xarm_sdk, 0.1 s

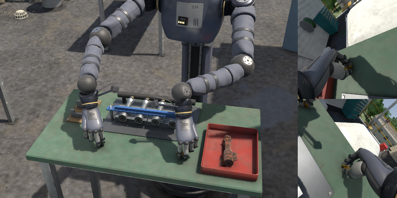R 747 -190 11, 0 -1 -100, 85 52 0, 8, tips 15 33 125, 24 56 126, 7 57 126, -10 40 66, -21 39 59. L 720 124 10, 1 -1 -100, -91 -42 0, 7, tips 15 -35 125, 24 -56 126, 6 -57 125, -10 -40 66, -21 -39 60. Base. Camera 1621 340 908, -77 -28 -58, -32 95 -3
right.set_servo_cartesian([747.5, -190.0, 11.2, -179.8, 0.2, 121.5])
right.set_gripper_position(70)
right.move_thumb(15.1, 33.5, 125.3)
right.move_index(24.3, 55.9, 126.2)
right.move_middle(6.8, 56.9, 126.0)
right.move_ring(-9.9, 40.4, 66.1)
right.move_little(-21.1, 38.7, 59.1)
left.set_servo_cartesian([720.4, 124.0, 10.2, -179.9, -0.4, -65.0])
left.set_gripper_position(63)
left.move_thumb(14.5, -34.6, 124.7)
left.move_index(24.2, -56.4, 125.8)
left.move_middle(6.4, -57.2, 125.3)
left.move_ring(-9.9, -40.0, 65.6)
left.move_little(-21.4, -38.8, 59.6)
base.move(0.0, 0.0, 0.0)

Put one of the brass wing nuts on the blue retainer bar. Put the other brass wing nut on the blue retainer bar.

right.set_servo_cartesian([747.8, -190.2, 11.0, -179.8, 0.3, 121.5])
right.set_gripper_position(0)
right.move_thumb(16.0, 47.5, 121.3)
right.move_index(22.3, 48.9, 124.2)
right.move_middle(5.8, 53.9, 124.0)
right.move_ring(-9.9, 40.4, 63.1)
right.move_little(-21.1, 39.7, 57.1)
left.set_servo_cartesian([720.5, 124.3, 9.4, -179.9, -0.3, -65.0])
left.set_gripper_position(0)
left.move_thumb(16.6, -47.8, 120.7)
left.move_index(23.2, -49.7, 123.6)
left.move_middle(6.3, -52.3, 123.5)
left.move_ring(-9.9, -40.0, 62.6)
left.move_little(-20.6, -38.8, 56.7)
base.move(0.1, 0.0, 0.0)
